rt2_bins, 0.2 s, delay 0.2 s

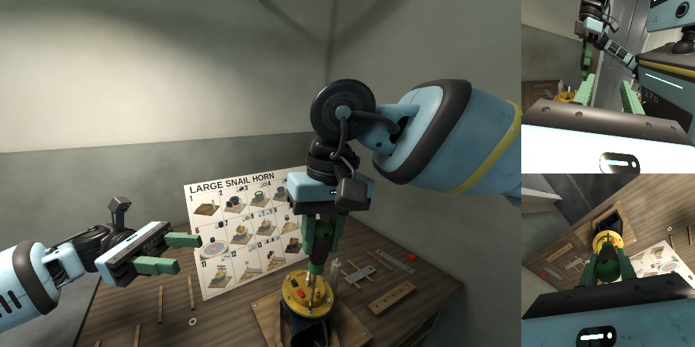R 466 -98 255, 0 0 -100, -12 99 0, 32. L 454 124 248, -30 -93 20, -95 30 0, 46. Base. Camera 218 0 470, 94 0 -34, 0 -100 0

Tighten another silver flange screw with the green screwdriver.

0 129 128 127 128 129 37 255 128 128 128 128 128 128 148 128 128 128
